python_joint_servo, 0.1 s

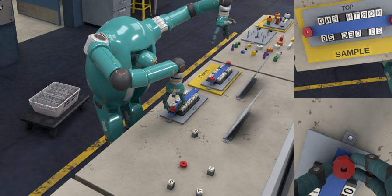R joints 87 42 -68 107 85 -92 -136, 412 -57 64, -1 -1 -100, -79 -61 1, 23, tips 0 -21 145, 12 19 147, -12 19 146. L joints -25 93 62 106 -76 113 -73, 276 517 248, 1 0 -100, 3 -100 0, 126, tips 0 75 145, 12 -74 147, -12 -74 147. Torso joints 472. Base. Camera 1284 -1199 954, -58 63 -51, 72 70 4
right.servo_j([1.520, 0.739, -1.193, 1.867, 1.488, -1.609, -2.366])
right.gripper.move(0.023)
right.move_thumb(0.000, -0.021, 0.145)
right.move_index(0.012, 0.019, 0.147)
right.move_middle(-0.012, 0.019, 0.146)
left.servo_j([-0.434, 1.631, 1.076, 1.856, -1.329, 1.979, -1.268])
left.gripper.move(0.126)
left.move_thumb(0.000, 0.075, 0.145)
left.move_index(0.012, -0.074, 0.147)
left.move_middle(-0.012, -0.074, 0.147)
torso.move(0.472)
base.move(0.000, 0.000, 0.000)

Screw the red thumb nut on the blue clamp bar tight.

right.servo_j([1.509, 0.731, -1.177, 1.865, 1.477, -1.627, -1.921])
right.gripper.move(0.008)
right.move_thumb(0.000, -0.013, 0.142)
right.move_index(0.012, 0.012, 0.145)
right.move_middle(-0.012, 0.013, 0.144)
left.servo_j([-0.434, 1.631, 1.075, 1.855, -1.329, 1.978, -1.268])
